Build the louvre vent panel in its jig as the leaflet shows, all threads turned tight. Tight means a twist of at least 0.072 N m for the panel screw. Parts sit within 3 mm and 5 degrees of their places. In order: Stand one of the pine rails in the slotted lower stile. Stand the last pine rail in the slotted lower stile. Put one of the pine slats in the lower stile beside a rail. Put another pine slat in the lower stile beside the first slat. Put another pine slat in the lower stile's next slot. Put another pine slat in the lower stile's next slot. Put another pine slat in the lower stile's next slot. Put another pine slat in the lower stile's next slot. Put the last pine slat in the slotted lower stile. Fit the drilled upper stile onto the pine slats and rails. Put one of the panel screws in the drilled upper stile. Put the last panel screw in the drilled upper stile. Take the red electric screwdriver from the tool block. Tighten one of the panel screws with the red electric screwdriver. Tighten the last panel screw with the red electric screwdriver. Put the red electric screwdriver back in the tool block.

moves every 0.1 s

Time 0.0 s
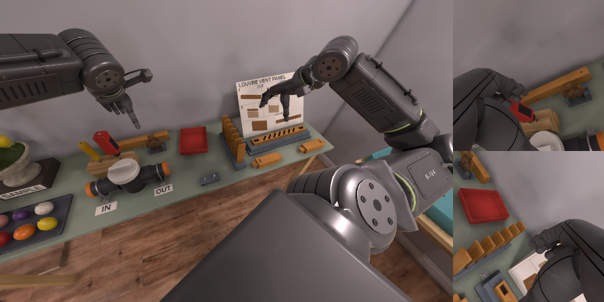C551 R540575351500600500435500576081t513490603i518589604m503590605r489590602l476588586e608564293 L431570338500600500565500424081t513510603i518411604m503410605r489410602l476412586e415515250 E459550

R500499498 L500499498
B500498496
B502493486
B503485472
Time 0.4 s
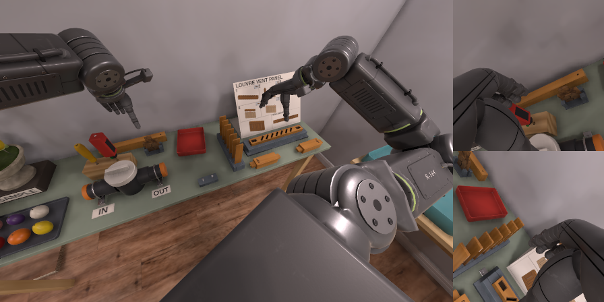C550 R540575352500600500435500576081t513490603i518589604m503590605r489590602l476588586e608564294 L432569338500600500565500424081t513510603i518411604m503410605r489410602l476412586e415515250 E459550

B504477458
B505471446
B506467437
B507463430
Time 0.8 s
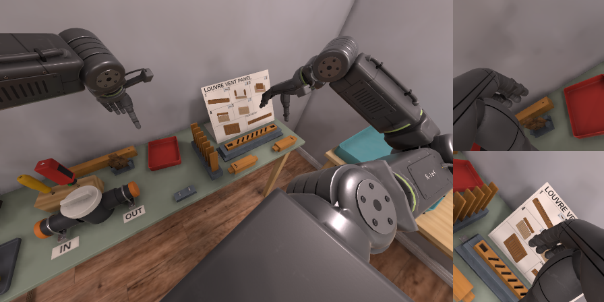C551 R540575351500600500435500576081t513490603i518589604m503590605r489590602l476588586e605564293 L432570338500600500565500424081t513510603i518411604m503410605r489410602l476412586e413515246 E459550

B507461426
B506460425
B506461427
B506464431
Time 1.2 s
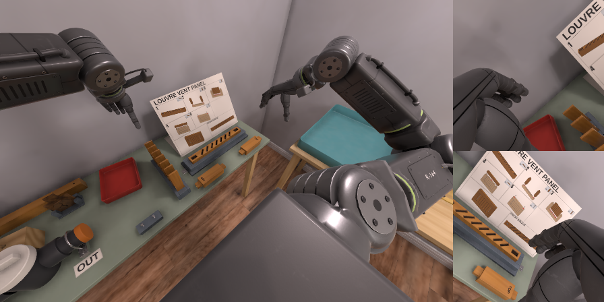C551 R540575351500600500435500576081t513490603i518589604m503590605r489590602l476588586e605564293 L432569337500600500565500424081t513510603i518411604m503410605r489410602l476412586e413515246 E459550

B505468439
B505473449
B504480461
B503487474
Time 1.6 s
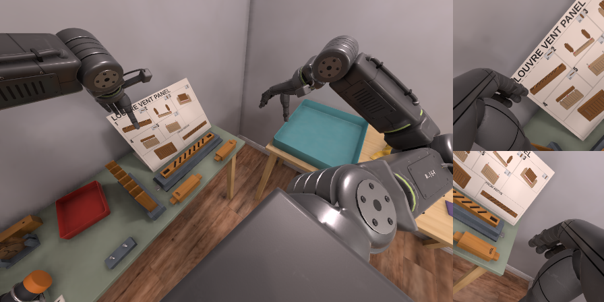C551 R540575351500600500435500576081t513490603i518589604m503590605r489590602l476588586e606564292 L431569337500600499565500424081t513510603i518411604m503410605r489410602l476412586e413515248 E459550

hold
hold
hold
hold
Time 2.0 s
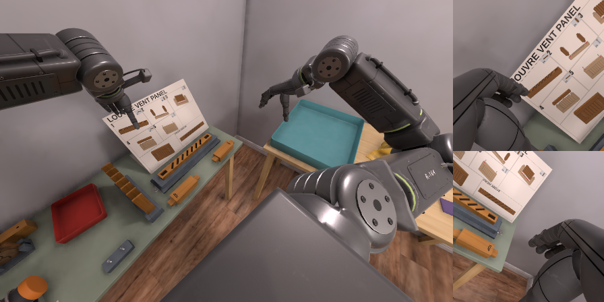C551 R540575351500600500435500576081t513490603i518589604m503590605r489590602l476588586e609564293 L431569337500600500565500424081t513510603i518411604m503410605r489410602l476412586e415515250 E459550

hold
hold
hold
hold
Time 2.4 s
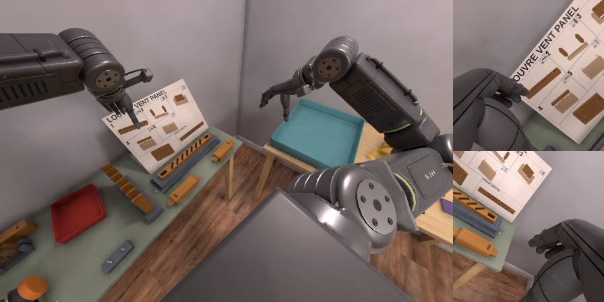C551 R540575351500600500435500576081t513490603i518589604m503590605r489590602l476588586e608564293 L431570338500600500565500424081t513510603i518411604m503410605r489410602l476412586e415515250 E459550

hold
hold
R499501499499500501500
R498504500498499502500
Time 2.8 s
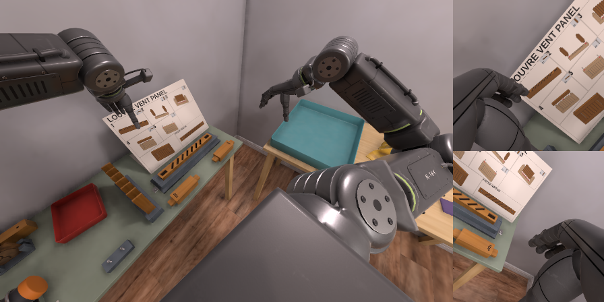C551 R540575351499600499435500576081t513490603i518589604m503590605r489590602l476588586e608564293 L432569338500600500565500424081t513510603i518411604m503410605r489410602l476412586e415515250 E459550

R495507501496498504500e497507504
R492511502494496506500e495511506
R488514503491495508500e493514510
R484518504489493510500e491516512
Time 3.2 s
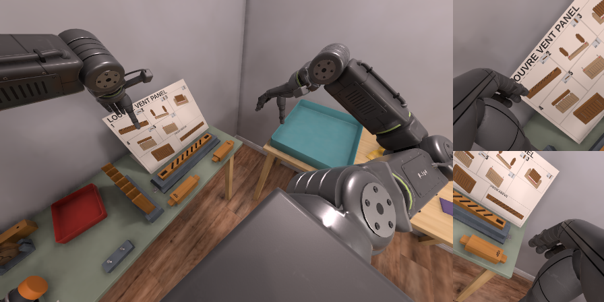C551 R537579352493599492432501573081t513490603i518589604m503590605r489590602l476588586e607567294 L431570338500600500565500424081t513510603i518411604m503410605r489410602l476412586e415515250 E459550

R480521505488492512500e489518514
R475523506487492514500e487519516
R471526506486491515500e485520518
R467527506485490516500e482520521
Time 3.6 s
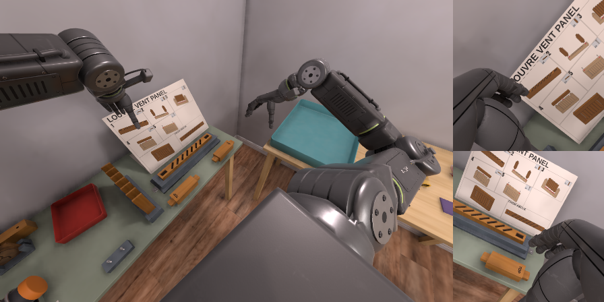C551 R529586354480595476425501566081t513490603i518589604m503590605r489590602l476588586e603573299 L432569338500600500565500424081t513510603i518411604m503410605r489410602l476412586e415515250 E459550

R464528506485490516500e479520523
R461528507485490516500e477519524
R459529507485490515500e476515526
R458529507486490514500e474512527
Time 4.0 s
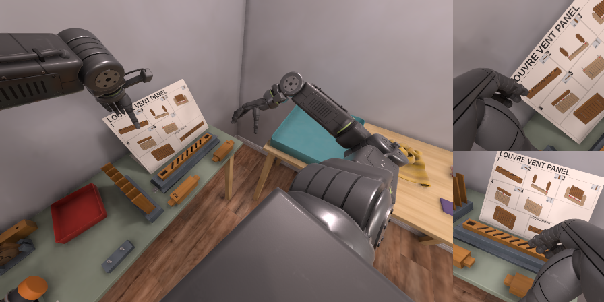C551 R516595356469585457418498557081t513490603i518589604m503590605r489590602l476588586e597578306 L432569337500600500565500424081t513510603i518411604m503410605r489410602l476412586e415515250 E459550

R458529508487491513500e473509528
R460528509488493511500e473506527
R463528511489495509500e473503527
R467527512491497507500e474499526
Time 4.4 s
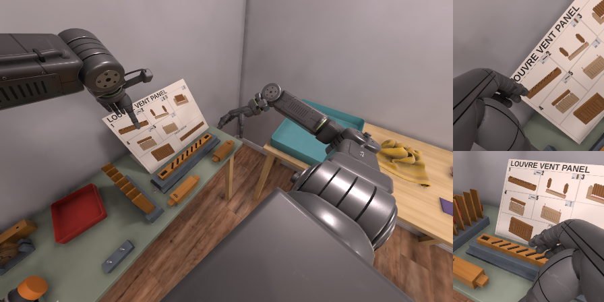C551 R504604359464574443413496550081t513490603i518589604m503590605r489590602l476588586e589581315 L432570337500600500565500424081t513510603i518411604m503410605r489410602l476412586e415515250 E459550

R472527514493499504500e476495524
R478526517495500503500e478491523
R484525519497502501500e480490521
R490523521498503499500e482489518
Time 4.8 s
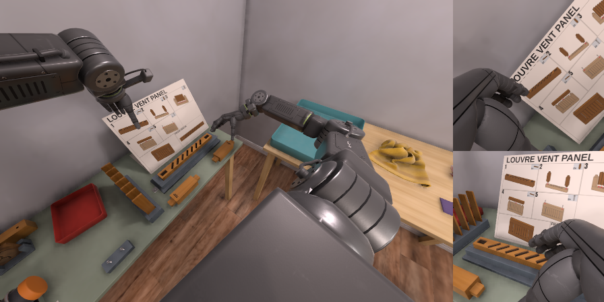C551 R497613364462569438413496550081t513490603i518589604m503590605r489590602l476588586e582579323 L432569337500600500565500424081t513510603i518411604m503410605r489410602l476412586e415515250 E459550

R496521523500505498500e484488516
R500518523501505497500e485488515
R504516523502506496500e488487513
R507513522503506496500e490488511
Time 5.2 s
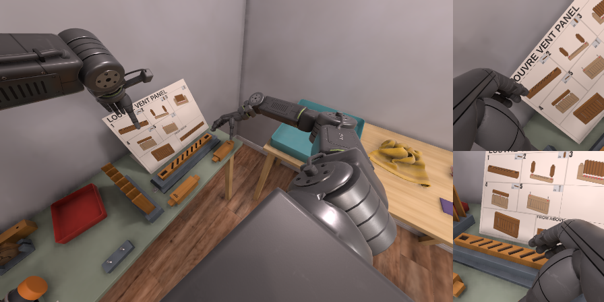C551 R496619372461570441416499554081t513490603i518589604m503590605r489590602l476588586e577575327 L432570337500600500565500424081t513510603i518411604m503410605r489410602l476412586e415515250 E459550

R509510521503505496500e492489508
R509508518503505497500e493491507
R509506515503504497500e494493506
R507504511503503498500e496494504
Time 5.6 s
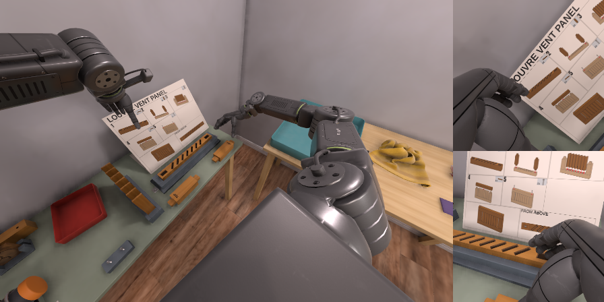C551 R499622378460573444419500558081t513490603i518589604m503590605r489590602l476588586e575572330 L432570337500600500565500424081t513510603i518411604m503410605r489410602l476412586e415515250 E459550

R505501507
R503500502501501499500
R501499500
hold
hold
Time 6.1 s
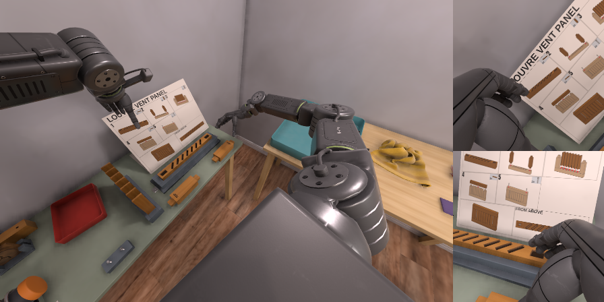C551 R500622380460574446419500559081t513490603i518589604m503590605r489590602l476588586e575570330 L432569337500600500565500424081t513510603i518411604m503410605r489410602l476412586e415515250 E459550

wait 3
R500498497
R500498496
hold
hold
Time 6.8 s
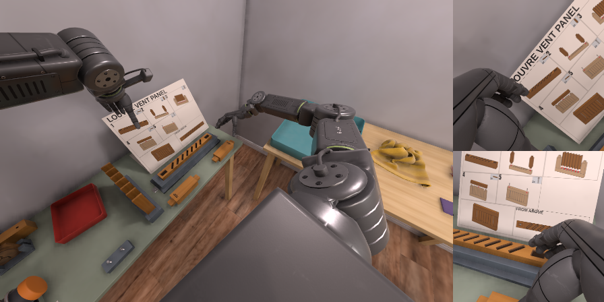C551 R500622379460574446419500559081t513490603i518589604m503590605r489590602l476588586e575570330 L432569337500600500565500424081t513510603i518411604m503410605r489410602l476412586e415515250 E459550

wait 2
Rt500506501i500494501m500494500r500494500l500496502
Rt500510501i500490501m500489500r500489500l500492504
Rt500515503i500492502m500494500r500494500l500496502
Rt500502500i500499500m500499500r500499500l500502499
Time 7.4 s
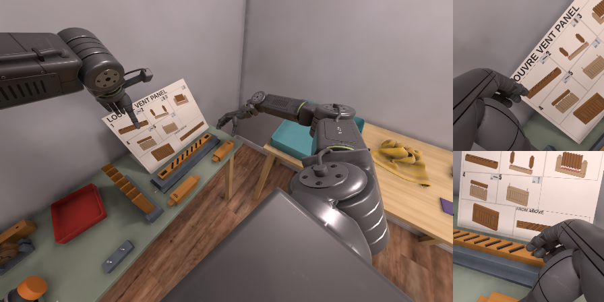C551 R500622379460574446419500559069t513499605i518580606m503581605r490581602l476582589e575570330 L432569337500600500565500424081t513510603i518411604m503410605r489410602l476412586e415515250 E459550

Rt500501500i500498500m500497500r500498500l501500500
Rt501515500i500491500m500494500l500497502
Rt500499499i500500499m500498500r500498500l500501500
Rt500506500i500498500m500498500r500499500l500498501
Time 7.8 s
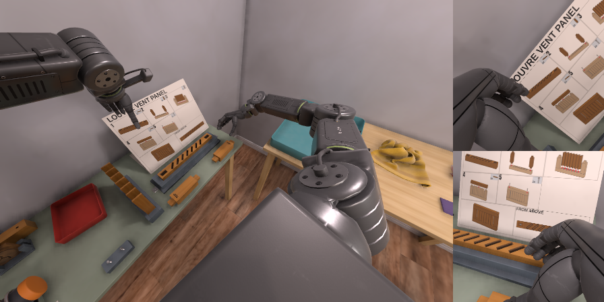C551 R500622379460574446419500559056t513508606i518575606m503578605r490580602l476582589e575570330 L432569337500600500565500424081t513510603i518411604m503410605r489410602l476412586e415515250 E459550

Rt499492499i500503499m500501500l500498501
Ri500501500
hold
hold
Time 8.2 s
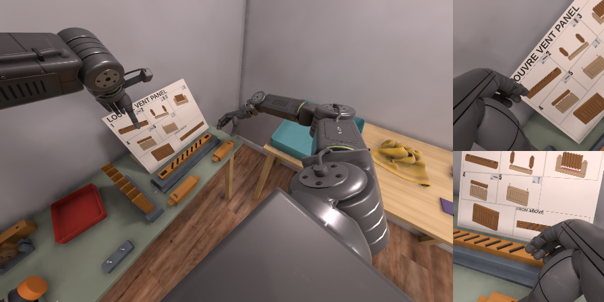C551 R500622379460574446419500559066t512500605i518578605m503579605r490580602l476580590e575570330 L432569337500600500565500424081t513510603i518411604m503410605r489410602l476412586e415515250 E459550

hold
R500509499
R500519499
R501530498
R501537498501501500500
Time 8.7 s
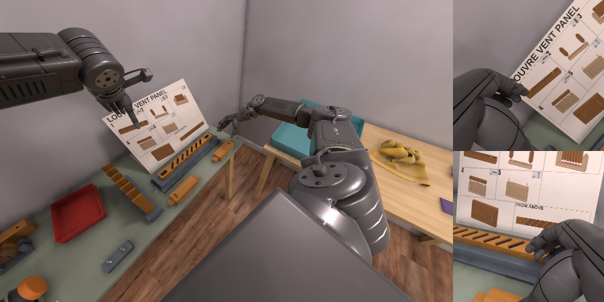C551 R500627379460574446419500559066t512500605i518578605m503579605r490580602l476580590e574572330 L432569337500600500565500424081t513510603i518411604m503410605r489410602l476412586e415515250 E459550

R501540498
R500540498
R499536496
R497531494
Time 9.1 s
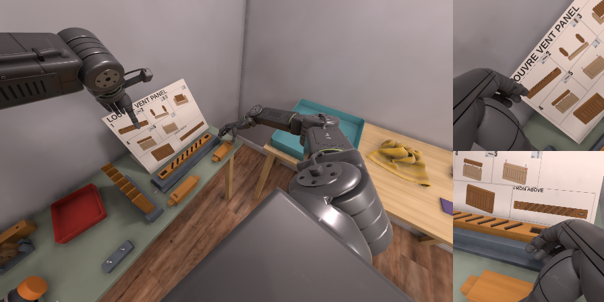C551 R500639379460574446420500560066t512500605i518578605m503579605r490580602l476580590e570579330 L432569337500600500565500424081t513510603i518411604m503410605r489410602l476412586e415515250 E459550

R496527492
R495524492
R495522492
R495520492
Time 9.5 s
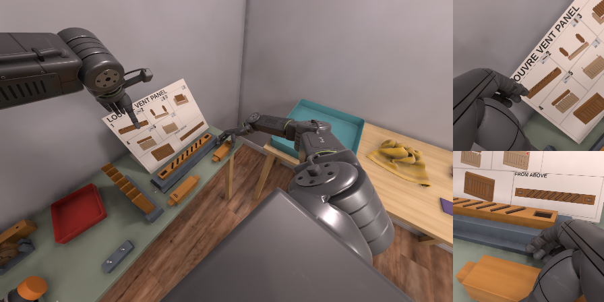C551 R499648377460574446420500560066t512500605i518578605m503579605r490580602l476580590e567584329 L432569337500600500565500424081t513510603i518411604m503410605r489410602l476412586e415515250 E459550

R497514494
hold
hold
hold
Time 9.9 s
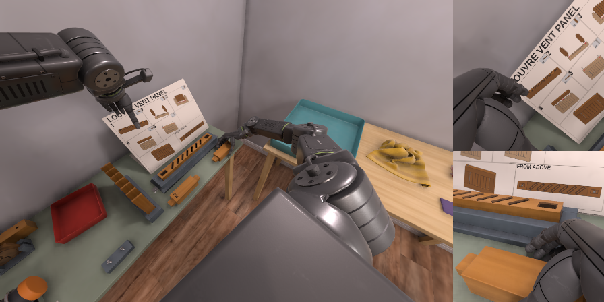C551 R498651376460574447420500560066t512500605i518578605m503579605r490580602l476580590e565586329 L432569337500600500565500424081t513510603i518411604m503410605r489410602l476412586e415515250 E459550

hold
R501499497500502500500t500502500i500498500m500497500r500497500l500498501
R502499497500503500500t500504500i500496500m500495500r500495500l500496502
R502499497i500496500r500495500l500496502
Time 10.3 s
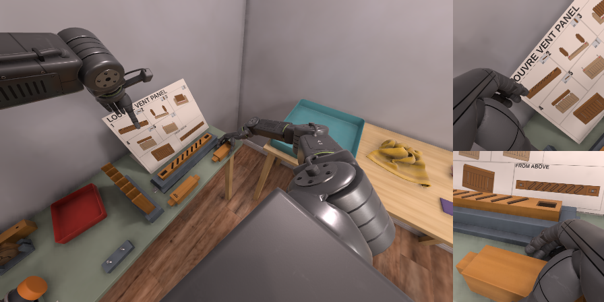C551 R499652376459574447421500561060t512502605i518576605m503575605r490576602l476577591e566586328 L432569337500600500565500424081t513510603i518411604m503410605r489410602l476412586e415515250 E459550

Rt500504500i500496500m500495500r500495500l500496501
Rt500504500i500496500m500495500r500495500l500494500
Rt500504500i500496500m500495500r500495500l500496500
Rt500504500i500495500m500495500r500495500
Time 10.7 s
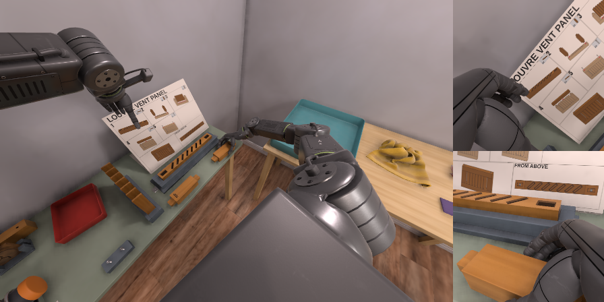C551 R499652376458574448422500562051t512507605i518571605m503570605r490570602l477570592e567585328 L432569337500600500565500424081t513510603i518411604m503410605r489410602l476412586e415515250 E459550

Rt500504500i500495500m500495500r500495500l500497500
Rt500504500i500495500m500495500r500495500l500495500
Rt500504500i500495500m500495500r500495500
Rt500504500i500495500m500495500r500495500l500496500
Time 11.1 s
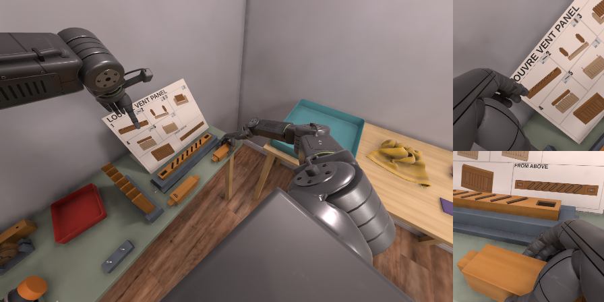C551 R499652376458574448422500562043t512510605i518566606m503565606r490564602l477566592e567585328 L432569337500600500565500424081t513510603i518411604m503410605r489410602l476412586e415515250 E459550

Rt500499500i500498500m500500499r500495500l500496500
Rt501518497i500492498m500496498l500496500
R500497498t503537489i500483496m500492497r500496499
R500488498501500500500t505549480i499477493m500487497r500494498e504491503
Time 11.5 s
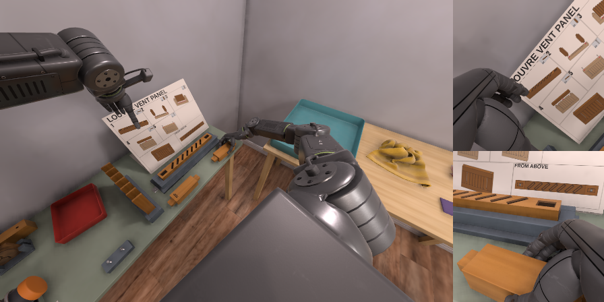C551 R499651376458574448421500562039t513512604i518564605m503564605r489563602l477562592e567585328 L432569337500600500565500424081t513510603i518411604m503410605r489410602l476412586e415515250 E459550

R499478499502499500500t505546481i499476493r500493498
R497469501507495501500t505546480i499473492m501484496l500497500
R494467501512491501500t504546479m501484495
R492468503517488502500
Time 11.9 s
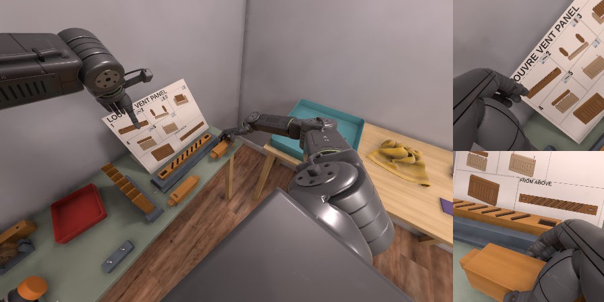C551 R497643377461578452418494557038t514513604i516565605m503563605r489562602l476560592e570581329 L432569337500600500565500424081t513510603i518411604m503410605r489410602l476412586e415515250 E459550

R491471503519486502500i501472491l501497500
R490474504521485503500
R490476504521485503500
R491477504521485503500
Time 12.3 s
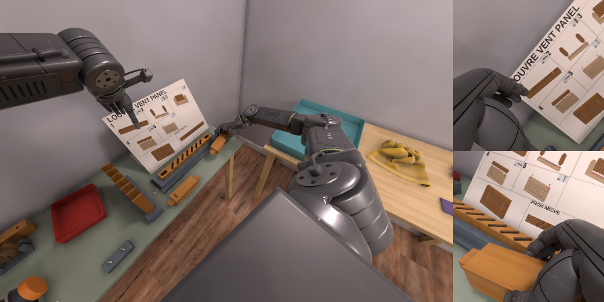C551 R495636379465587464411481541038t515513604i517565605m503563605r489562602l477560592e571578329 L432569337500600500565500424081t513510603i518411604m503410605r489410602l476412586e415515250 E459550

R491477503521485503500t501546479
R491477503521485503500
R490479503521485503500
R490480503521485503500
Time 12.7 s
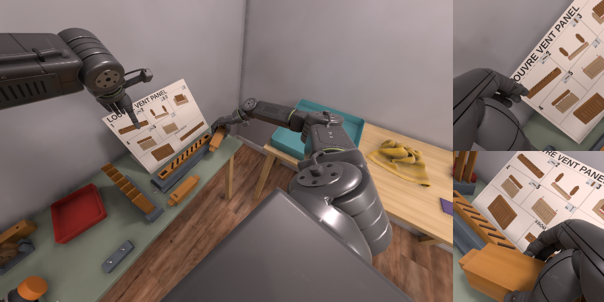C551 R492629381467592479406471520039t514513604i518564605m503563605r489562602l477560592e571576330 L432569337500600500565500424081t513510603i518411604m503410605r489410602l476412586e415515250 E459550

R490482503521485503500
R491483503521484503500
R491484503521484503500
R491486503522485503500e494498504
